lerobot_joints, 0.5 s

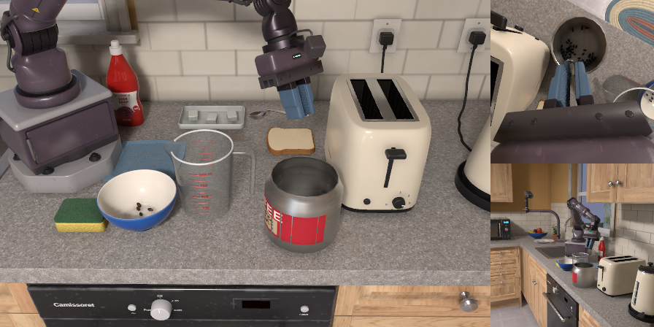R joints -1 48 49 84 -67 58 -100, 488 233 238, 45 -8 -89, -17 -98 0, 12. Camera 901 -284 603, -59 56 -59, 69 72 -1
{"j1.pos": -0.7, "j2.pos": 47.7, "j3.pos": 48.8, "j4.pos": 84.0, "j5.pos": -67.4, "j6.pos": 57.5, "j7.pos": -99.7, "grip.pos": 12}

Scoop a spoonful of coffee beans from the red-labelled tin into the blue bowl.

{"j1.pos": -8.4, "j2.pos": 46.4, "j3.pos": 34.8, "j4.pos": 79.6, "j5.pos": -91.9, "j6.pos": 56.1, "j7.pos": -78.4, "grip.pos": 0}
